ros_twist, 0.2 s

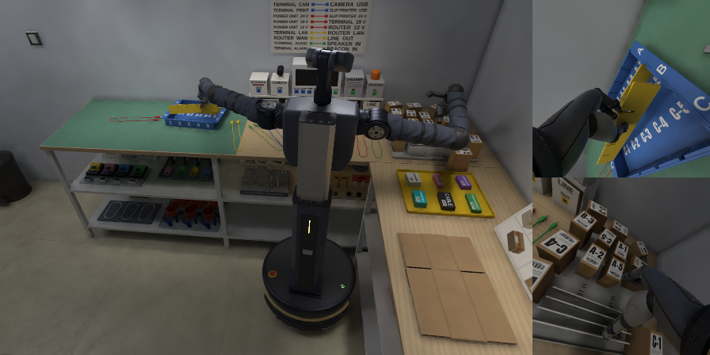R 490 -566 172, -9 -1 -100, 100 -4 -9, 96, tips 15 -12 123, 21 106 124, 4 106 125, -13 107 122, -28 104 102. L 564 765 108, -9 48 -87, -100 -3 9, 0, tips 15 -40 123, 24 -53 125, 2 -51 125, -10 -43 56, -22 -42 51. Base. Camera -1248 -85 1091, 76 19 -62, 22 -97 -3

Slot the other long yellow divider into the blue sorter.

right_twist: {linear: {x: 0.000, y: 0.000, z: 0.000}, angular: {x: 0.00, y: 0.00, z: 0.00}}
right_gripper: {position: 0.096}
right_thumb: {thumb_x: 0.000, thumb_y: 0.000, thumb_z: 0.000}
right_index: {index_x: 0.000, index_y: 0.000, index_z: 0.000}
right_middle: {middle_x: 0.000, middle_y: 0.000, middle_z: 0.000}
right_ring: {ring_x: 0.000, ring_y: 0.000, ring_z: 0.000}
right_little: {little_x: 0.000, little_y: 0.000, little_z: 0.000}
left_twist: {linear: {x: 0.000, y: -0.002, z: 0.023}, angular: {x: 0.04, y: -0.09, z: -0.07}}
left_gripper: {position: 0.000}
left_thumb: {thumb_x: 0.000, thumb_y: 0.000, thumb_z: 0.000}
left_index: {index_x: 0.000, index_y: 0.000, index_z: 0.000}
left_middle: {middle_x: 0.000, middle_y: 0.000, middle_z: 0.000}
left_ring: {ring_x: 0.000, ring_y: 0.000, ring_z: 0.000}
left_little: {little_x: 0.000, little_y: 0.000, little_z: 0.000}
cmd_vel: {linear: {x: 0.000, y: 0.000}, angular: {z: 0.00}}
